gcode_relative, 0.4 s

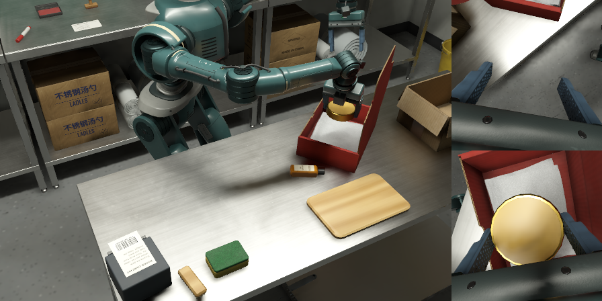R 567 -3 130, -2 34 -94, 100 0 -2, 88. L 496 256 201, 24 -24 -94, -97 -3 -24, 90. Base. Camera 794 -1239 994, -35 67 -65, 89 46 0

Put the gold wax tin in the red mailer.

T1 G91 G1 X2.4 Y48.0 Z-48.7 A0.0 B0.0 C0.0 S77.7
